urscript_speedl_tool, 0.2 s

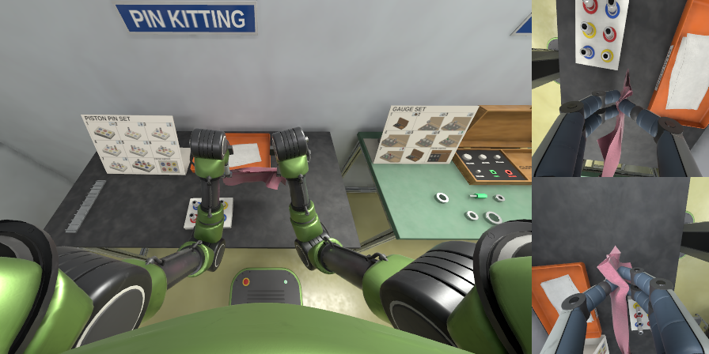R 59 555 381, 0 100 0, -1 0 -100, 0, tips 0 -8 145, 12 4 147, -12 4 148. L -148 557 381, 1 100 0, -10 0 100, 0, tips 0 6 141, 12 -8 144, -12 -8 144. Base. Head 0 57. Camera 1655, 0 84 54, 100 0 0

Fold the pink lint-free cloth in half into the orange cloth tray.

speedl(in_tool([-0.004, 0.000, -0.003, 0.00, -0.01, -0.02]), a=5) # right
rq_move(254) # right
set_thumb([0.000, 0.000, 0.000]) # right
set_index([0.000, 0.000, 0.000]) # right
set_middle([0.000, 0.000, 0.000]) # right
speedl(in_tool([0.003, 0.002, -0.002, 0.00, 0.00, 0.00]), a=5) # left
rq_move(255) # left
set_thumb([0.000, 0.000, 0.000]) # left
set_index([0.000, 0.000, 0.000]) # left
set_middle([0.000, 0.000, 0.000]) # left
set_base([0.000, 0.000, 0.00])
set_head([0.00, 0.00])
